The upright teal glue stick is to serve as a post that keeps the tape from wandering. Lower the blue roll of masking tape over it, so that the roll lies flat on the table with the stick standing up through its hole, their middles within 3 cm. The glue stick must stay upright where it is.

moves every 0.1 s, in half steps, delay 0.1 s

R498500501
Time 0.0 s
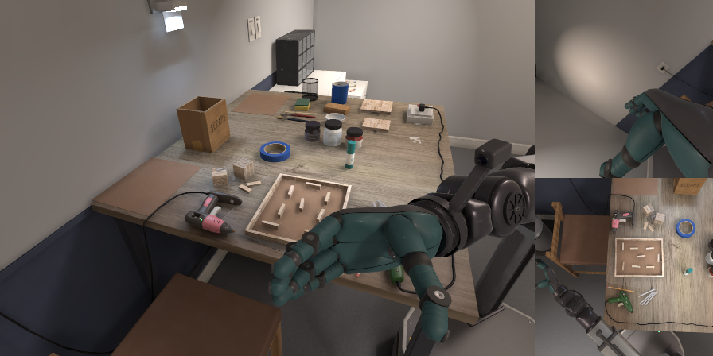C534 R514549284460490409408503540093t515490622i521603619m504605623r487605619l472601598e581562329

hold
Ri501500500r500493502l500498501
Ri502500500m501500500r500464501l501481507
Rm502500500r501442485l504457503
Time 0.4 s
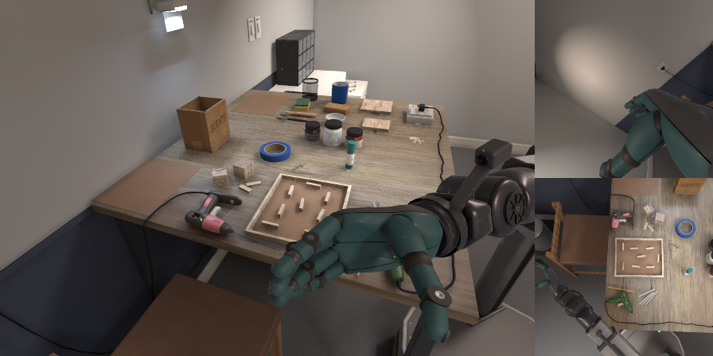C534 R514549284460490409408503540093t515490622i521603619m504605623r487604620l472601599e581562329

Rm502500500r503439464l509440482
Ri501500500r504461461l509451468
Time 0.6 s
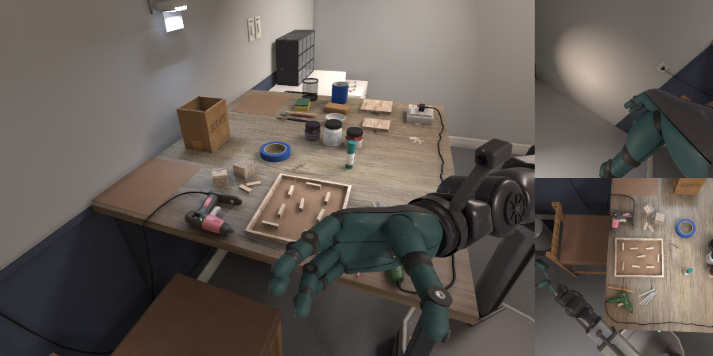C534 R514549284460490409408503540093t515490622i523603619m505605623r487571621l473582605e581562329

Rr503483472l507474470
Rl503492483
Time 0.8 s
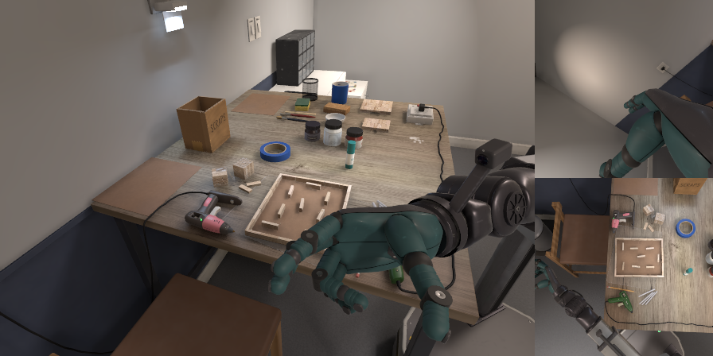C534 R514549284460490409408503540093t515490622i523603619m506605623r490536592l479540588e581562329

Rr500499494
R493502509502502499500t500504500i500497501m500496500l501499497
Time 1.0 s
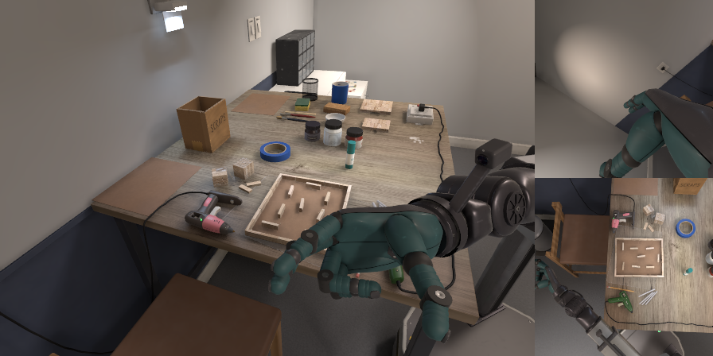C534 R514549284460490409408503540093t515490622i524603619m506605623r491532581l481533573e581562329

R482506521503504497500t500507500i500494502m500493500r500500498l501500499
R470510541509506495500t500510500i500491503m500490500
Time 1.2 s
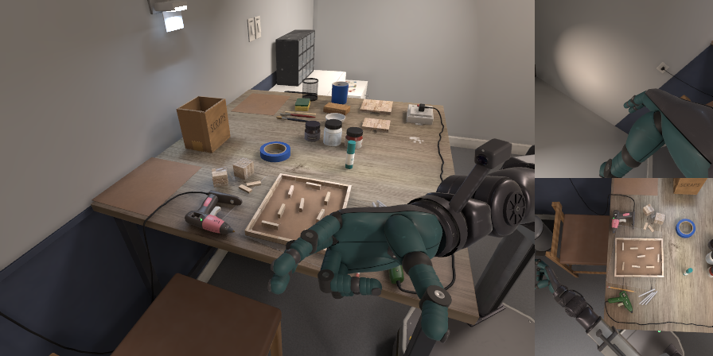C534 R513549284460491409409503540093t515491622i524603619m506604623r491532579l481532571e581562329

R461512557512508493500t500511500i500492502m500489500
R453514575516510490500t500511500i500491502m500489500
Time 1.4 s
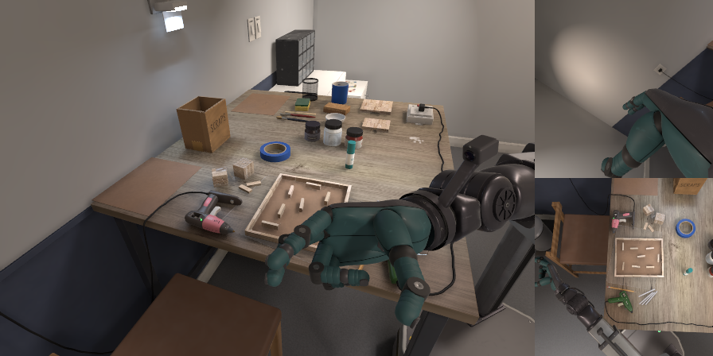C534 R511551288458494410409503542086t515497622i524598621m506598623r491532578l482532571e579562331

R446518586519514487500t500510500i500491501m500490500
R443520595520516484500t500503500i500493501m500495500
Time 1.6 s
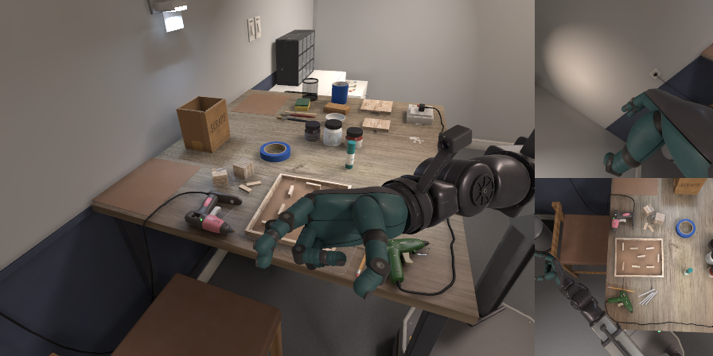C534 R506552295455500411411504545073t515503622i524592622m506591623r491532578l482532571e576560336

R447520598520516484500t500501500m500497500
R450520601520518484500
